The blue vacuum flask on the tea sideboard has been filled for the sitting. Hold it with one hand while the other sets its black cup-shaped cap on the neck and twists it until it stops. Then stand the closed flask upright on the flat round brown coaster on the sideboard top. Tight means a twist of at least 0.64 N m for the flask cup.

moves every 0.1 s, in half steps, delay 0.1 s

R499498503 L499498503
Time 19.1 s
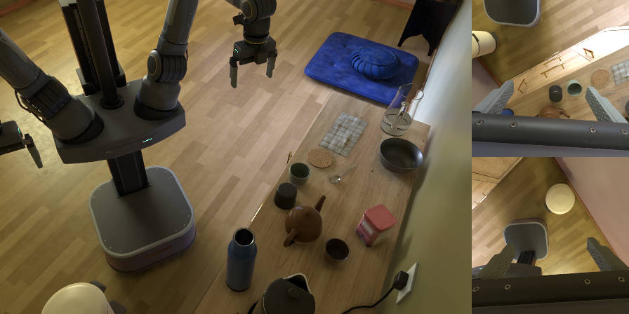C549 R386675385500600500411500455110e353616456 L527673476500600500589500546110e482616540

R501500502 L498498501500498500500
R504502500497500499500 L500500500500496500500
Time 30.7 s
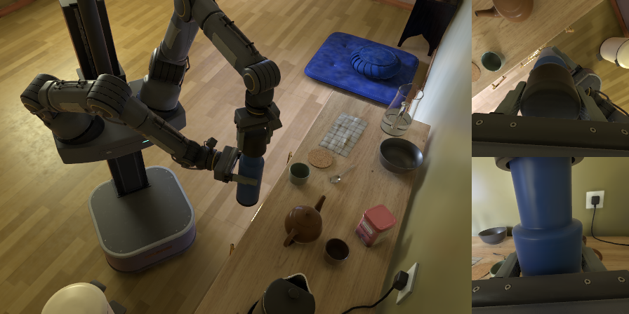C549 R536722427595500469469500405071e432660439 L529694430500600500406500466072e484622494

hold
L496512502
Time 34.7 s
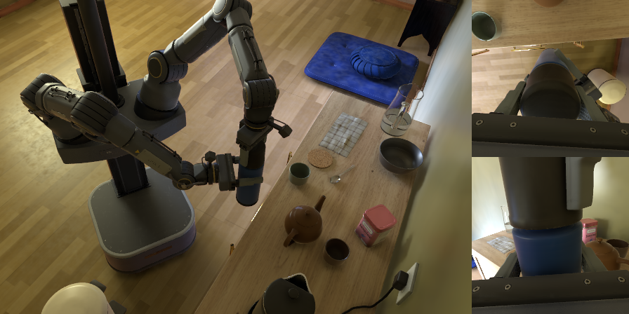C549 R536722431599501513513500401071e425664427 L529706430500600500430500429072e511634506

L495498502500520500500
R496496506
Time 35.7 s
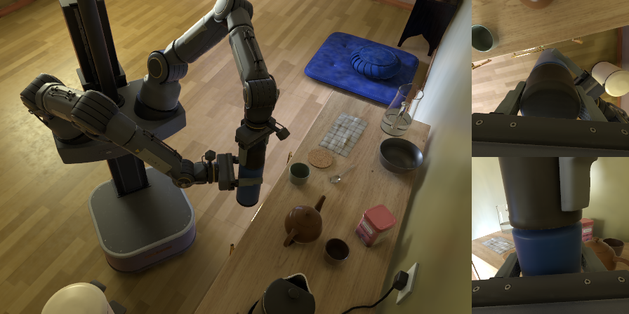C549 R536722431600500510510500400078e425664427 L529707430500600500424500435072e511634506

R495500504500492500500
hold
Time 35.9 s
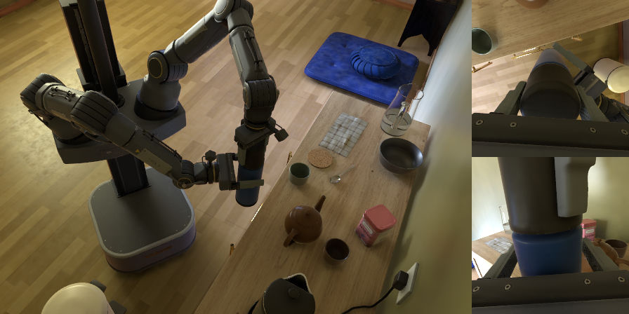C549 R536722431599500513513500401107e425664426 L529707430499600500422499437072e512634506

R496500502
R496500500
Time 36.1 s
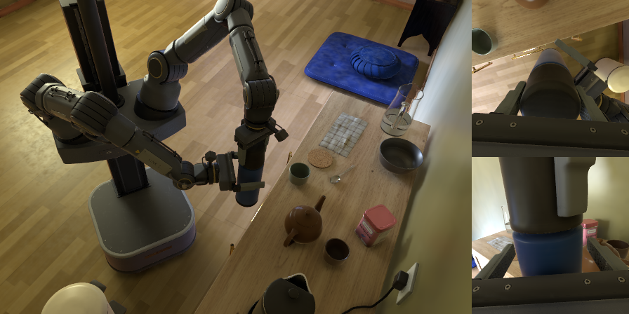C549 R536722431599500514514500401109e425664426 L529707430500600500422499437072e511634506

R487500499
R471498500 L496490500
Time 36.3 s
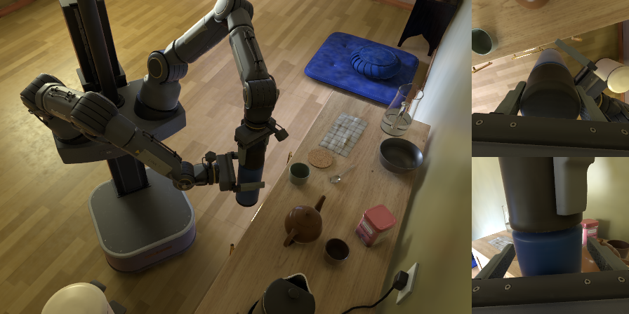C549 R536722431599500514514500401109e424664426 L529707430500600500422499437072e511634506

R442498493 L496476500
R416498487 L496458502
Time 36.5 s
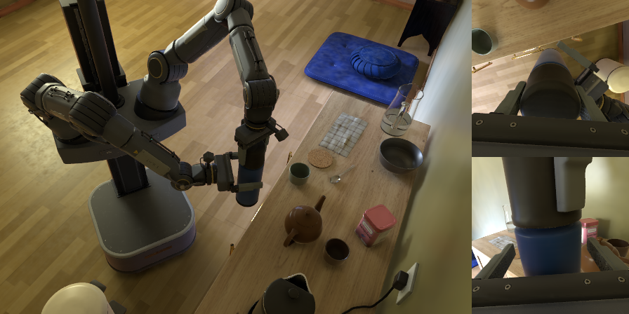C549 R533722431599500514514500401109e422662424 L529706430500600500422500437072e511634506

R400498487 L499436503
R406496491e454470481 L502422504500498500500
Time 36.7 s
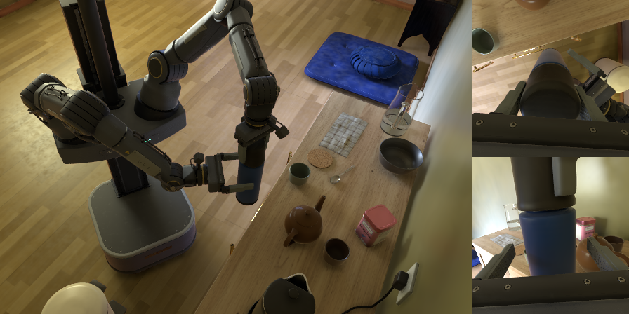C549 R523722429599500514514500401109e416658421 L529701430500600500422500437072e510633506

R431498493 L511422510499494498500
R459498496 L525438522499488498500
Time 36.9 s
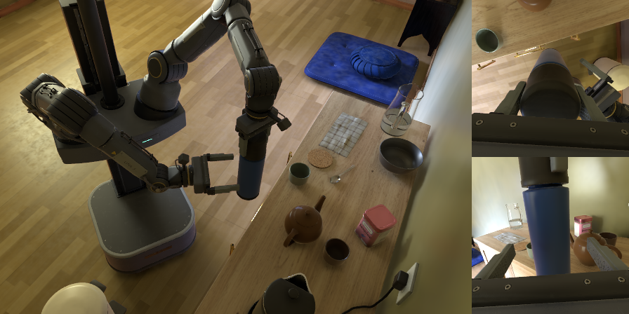C549 R513722428599500514514500401109e412656420 L529693430499600500423500436072e509632507

R482498499 L547462538499478498500
L567482553500470500500
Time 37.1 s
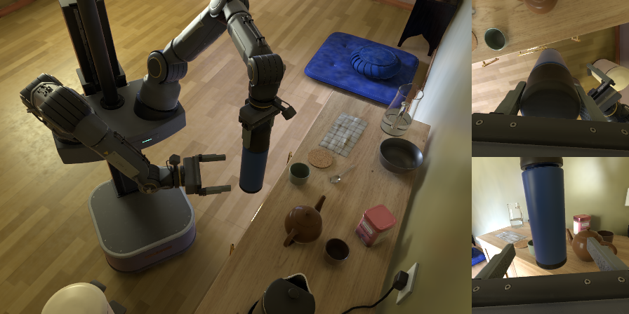C549 R510722427599500514514500401109e411655420 L533688433500600500426500432072e508631509

L587492569500462500500
L598494577500458500500
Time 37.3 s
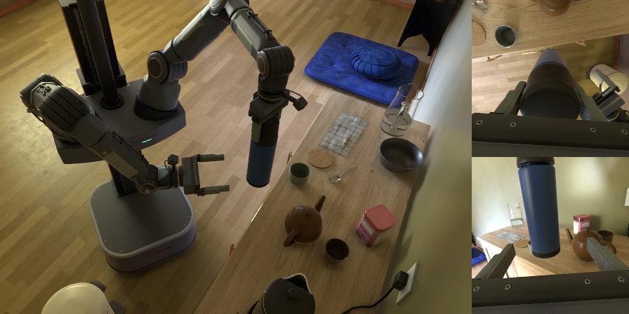C549 R510722427599500514514500401109e411655420 L541687439499600500435499424072e509631512

L603494579501454497500e521514523
R496498502 L605494580501454497500
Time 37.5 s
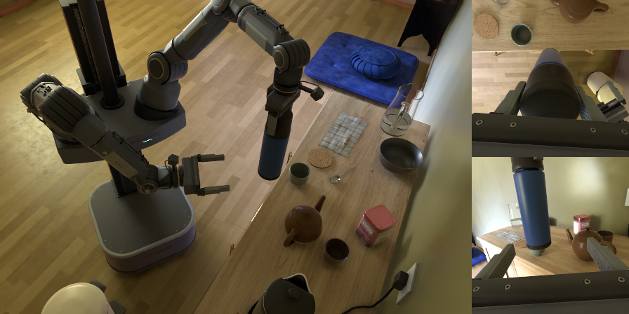C549 R510722427599500514514500401109e411655420 L552687447499600500449499414072e511632515

L605496578502454499500
L604496581502454499500
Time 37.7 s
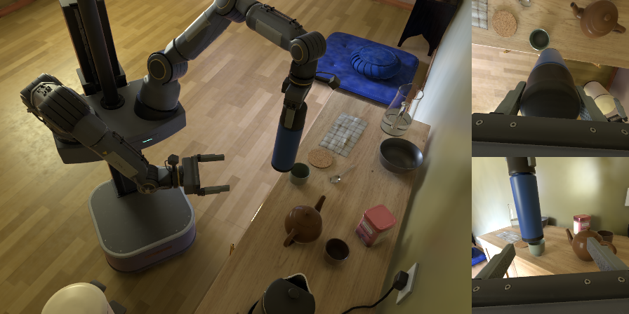C549 R510722427599500514514500401109e411655420 L564687456500600500464500407072e514634516

L600494578499454498500
L600496578499456498500
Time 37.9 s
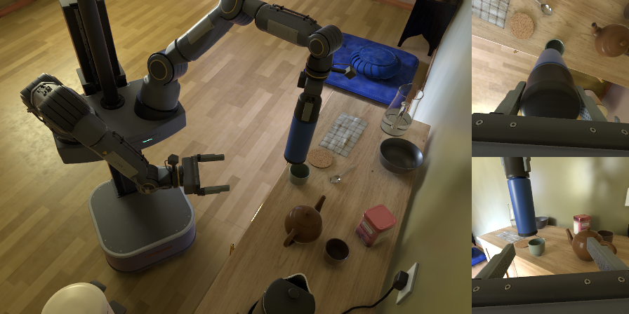C549 R510722427599500514514500401109e411655420 L575687464499600500480500402072e517638516

L597508575499458498500
L586522567501462497500
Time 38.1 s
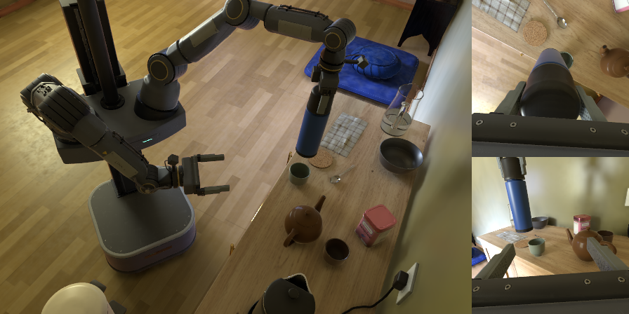C549 R510722427599500514514500401109e411655420 L586687473499600500497500400072e522644514

L567534551502470499500
L547544538502478499500
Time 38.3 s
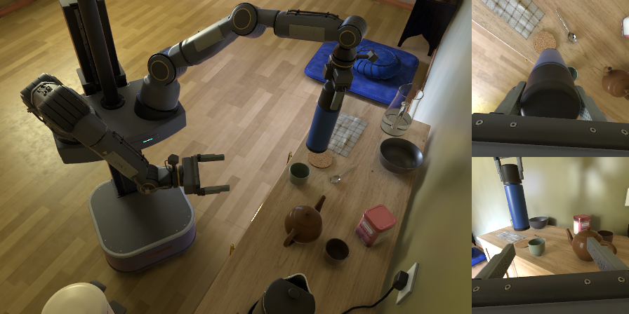C549 R510722427599500514514500401109e411655420 L595691479500600500510500401072e527650512

L525542522500486500500
L507528512
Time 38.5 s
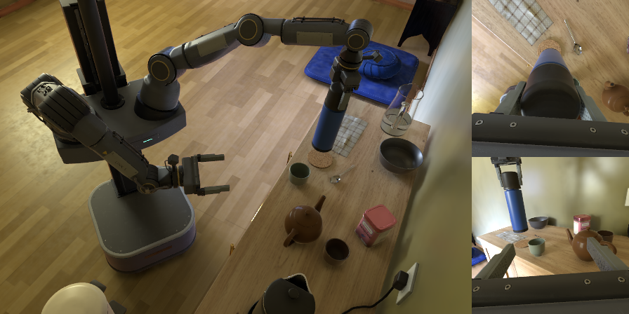C549 R510722427599500514514500401109e411655420 L600697482500600500517501402072e529654512

L498512505
hold
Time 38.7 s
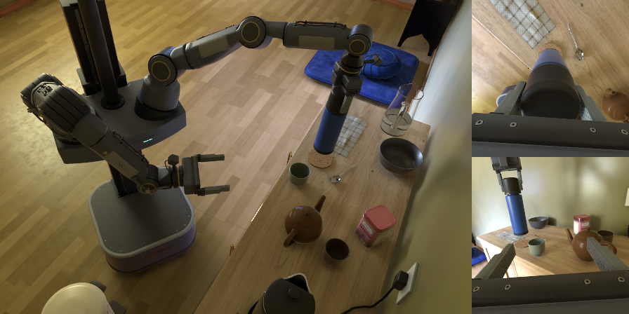C549 R510722427599500514514500401109e411655420 L601700483500600500519500402072e529654513

hold
hold
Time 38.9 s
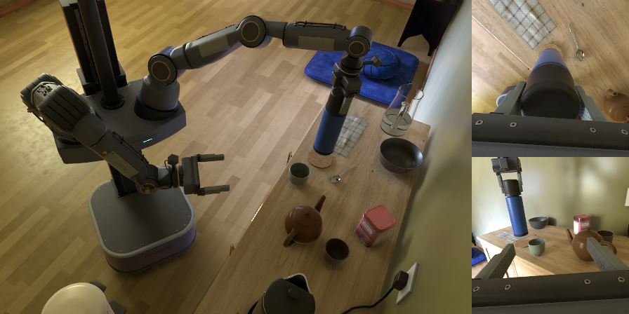C549 R510722427599500514514500401109e411655420 L601700483500600500519500402072e529654513

hold
hold
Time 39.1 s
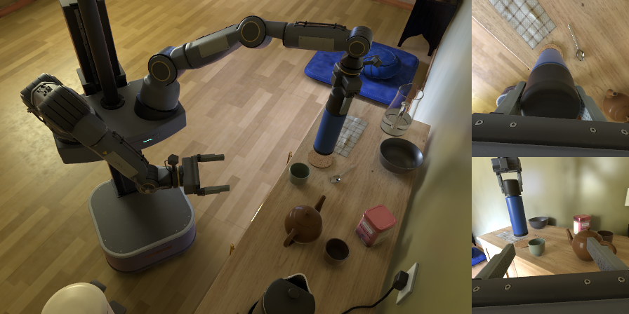C549 R510722427599500514514500401109e411655420 L601700483500600500518500402072e529654513

R498500501 L492494501
hold
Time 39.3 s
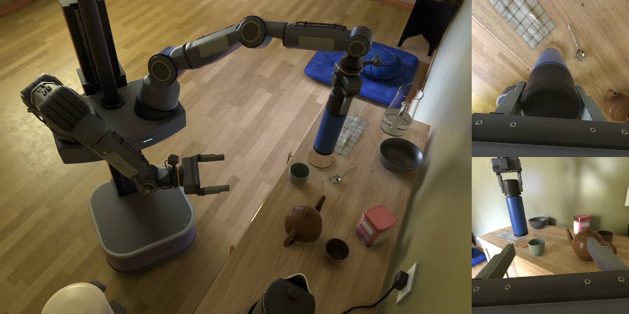C549 R510722427599500514514500401109e411655420 L601700483500600500518500402072e529654514

hold
hold
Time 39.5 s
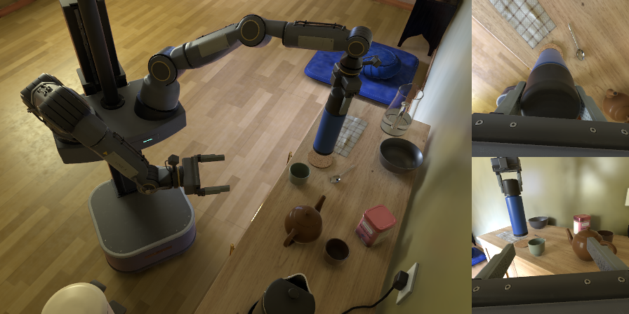C549 R511722427599500514514500401109e411655420 L600700483500600500518500402072e529653514

L496500502
L496508502
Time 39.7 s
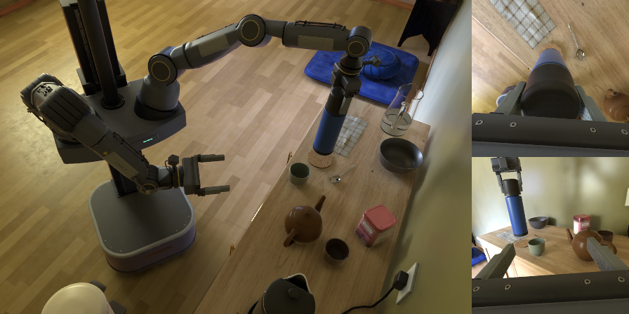C549 R511722427599500514514500401109e411655420 L601700483500600500518500402072e529653514

L496524500
L496536500
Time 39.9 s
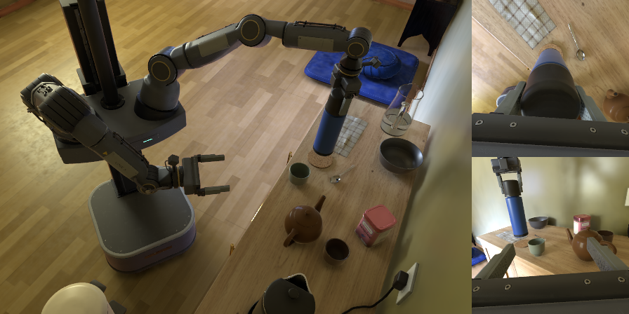C549 R511722427599500514514500401109e411655420 L601702483500600500518500402072e529653515

L496540502
L496536502
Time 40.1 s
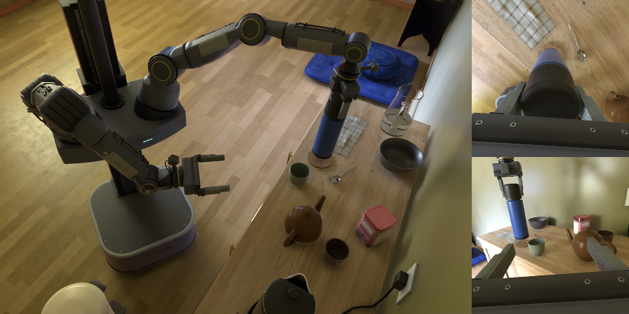C549 R510722427599500514514500401109e411655420 L601707483500600500518500402072e529653516

L496526500
L496516500
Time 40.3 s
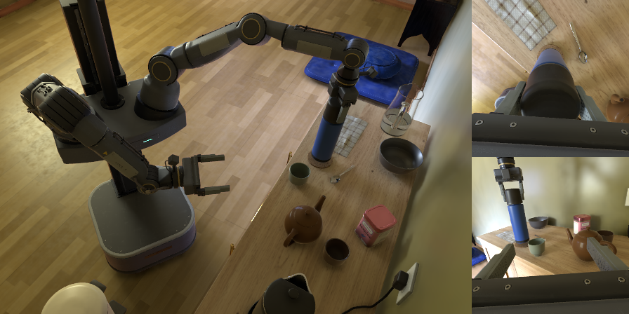C549 R511722427599500514514500401109e411655420 L601711483500600500518500402072e530654517

L496506502
L496500502
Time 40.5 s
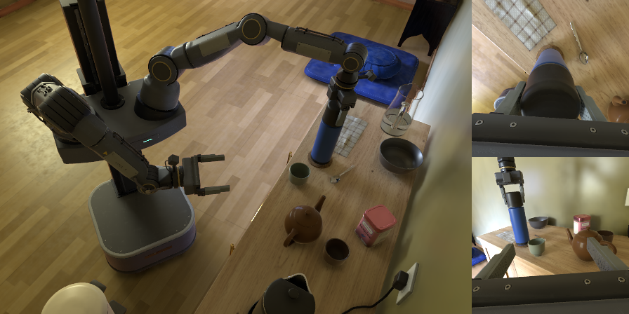C549 R510722427599500514514500401109e411655419 L601713483500600500518500402072e530654517

hold
hold
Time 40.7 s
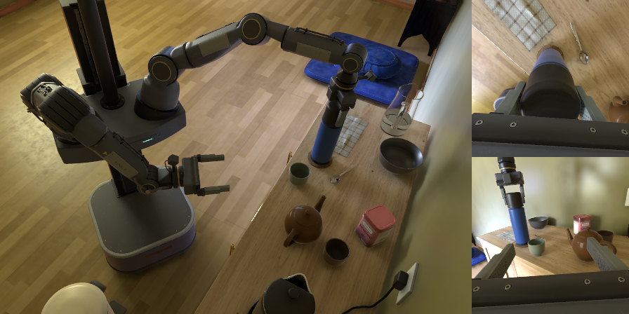C549 R510722427599500514514500401109e411655419 L601713483500600500518500402072e530654517

L496502502500500500532
hold
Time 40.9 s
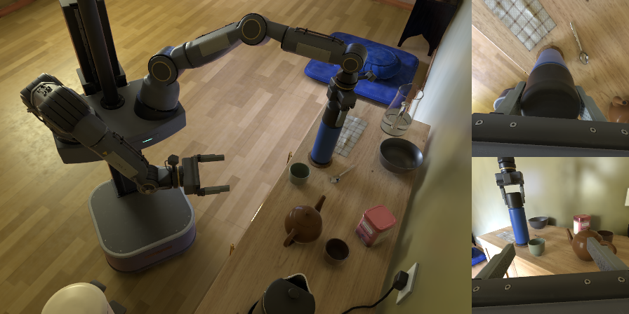C549 R510722427599500514514500401109e411655420 L601713483500600500518500402072e530654517

hold
hold
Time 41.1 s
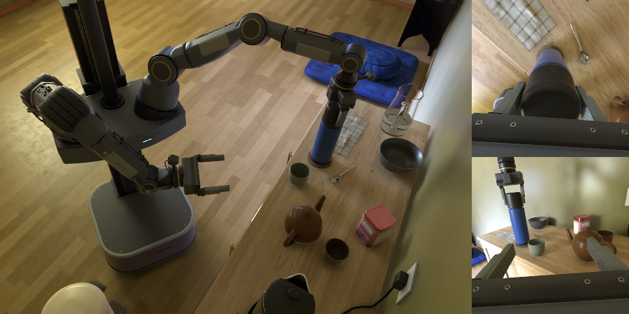C549 R510722427599500514514500401109e411655420 L601714483500600500519500402089e530654517

L496498502
hold
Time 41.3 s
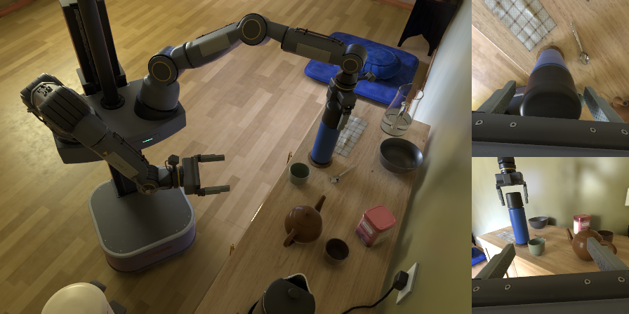C549 R511722427599500514514500401109e411655420 L601714483500600500519500402104e530654517

L496496502
L496488502
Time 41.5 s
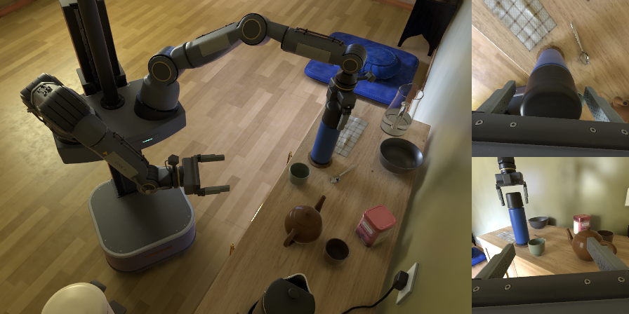C549 R510722427599500514514500401109e411655420 L601714483500600500518500402104e530654517

L496474500
L496446500
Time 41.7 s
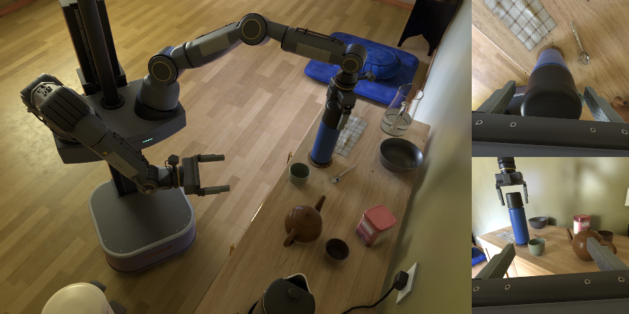C549 R510722427599500514514500401109e411655420 L601713483500600500518500402104e530654517

L496418502
L491404504
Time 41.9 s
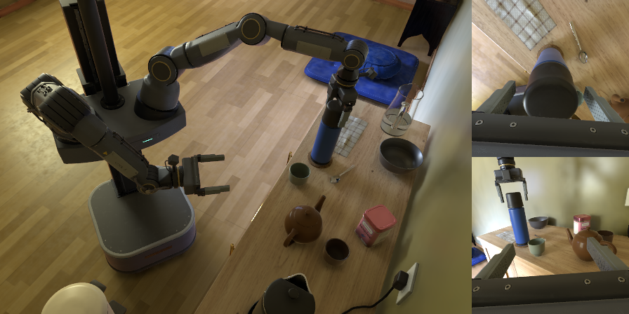C549 R510722427599500514514500401109e411655420 L601706483500600500518500402104e529653515

L480408504
L463434510
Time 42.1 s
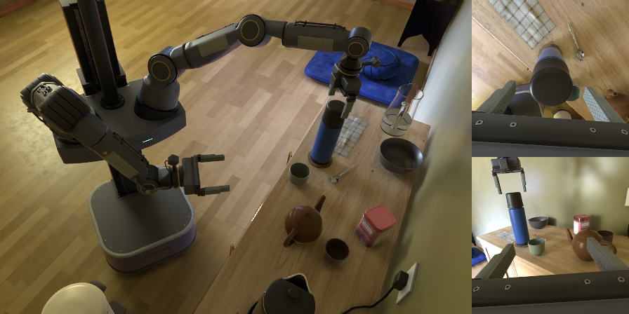C549 R510722427599500514514500401109e411655420 L600696483500600500518500402104e528653512

L446462517
L448482516
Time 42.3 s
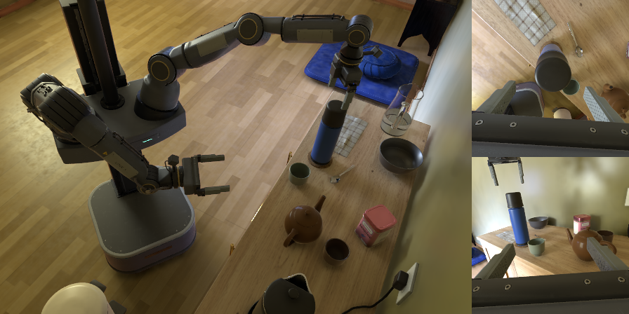C549 R511722427599500514514500401109e411655420 L596690484500600500518500402104e524645517

L464492512
L484500503
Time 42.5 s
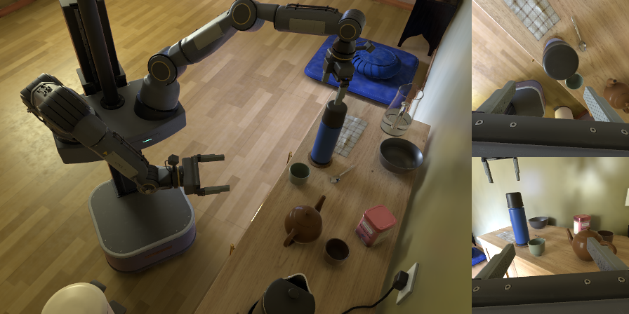C549 R510722428599500514514500401109e411655420 L591689486500600500518500402104e521641521

hold
L496498502
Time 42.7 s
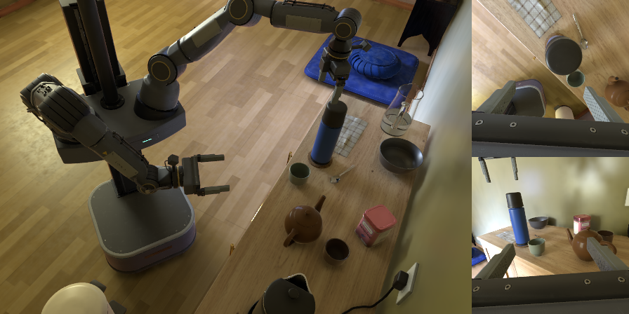C549 R510722427599500514514500401109e411655420 L590689486500600500518500402104e520640521

hold
hold
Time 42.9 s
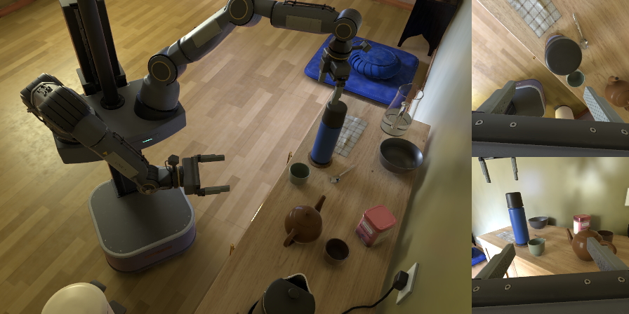C549 R511722427599500514514500401109e411655420 L590689486500600500518500402104e520640521

hold
hold
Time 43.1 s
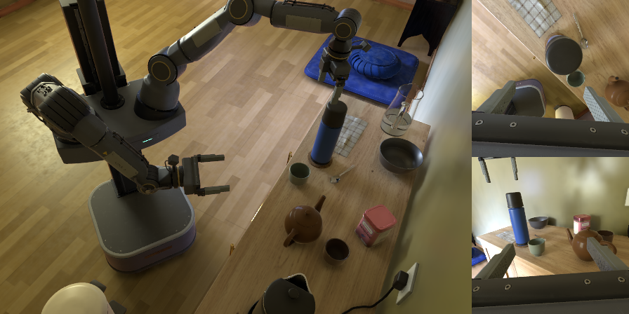C549 R510722427599500514514500401109e411655420 L590689486500600500518500402104e520640521

hold
hold
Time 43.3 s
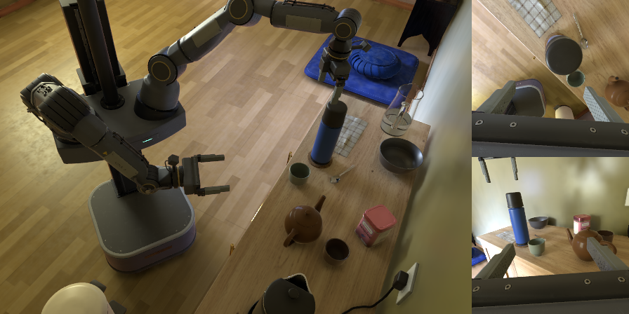C549 R510722427599500514514500401109e411655420 L590689486500600500518500402104e520640521

hold
hold
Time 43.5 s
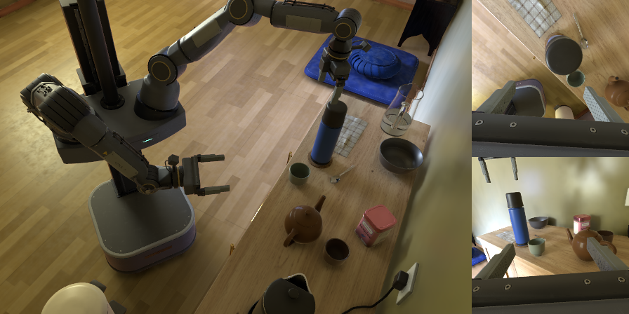C549 R510722427599500514514500401109e411655420 L590689486500600500518500402104e520640521

hold
hold
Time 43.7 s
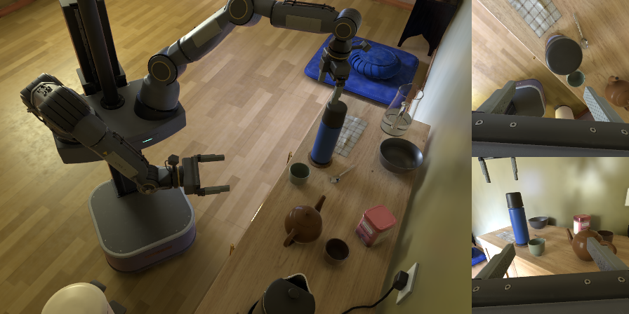C549 R510722427599500514514500401109e411655420 L590689486500600500518500402104e520640521

done
